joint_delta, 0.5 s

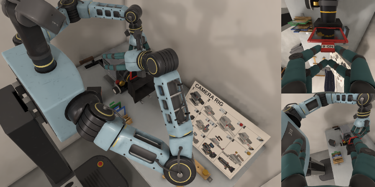R joints 47 60 -1 138 129 -81 95, 281 -107 587, 4 84 -54, 96 -18 -22, 112, tips 19 -66 131, 19 66 131, -19 66 131, -19 -66 131. L joints 90 31 -86 89 -80 81 58, 497 48 355, -4 -27 -96, 100 0 -4, 26, tips 18 20 131, 19 -22 131, -19 -6 127, -19 6 126. Torso joints 918. Base. Camera -53 -579 1113, 41 47 -78, 75 -66 0

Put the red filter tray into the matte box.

L504531492581455466548485t500487496i500522492m500504498r500496498 B500500500
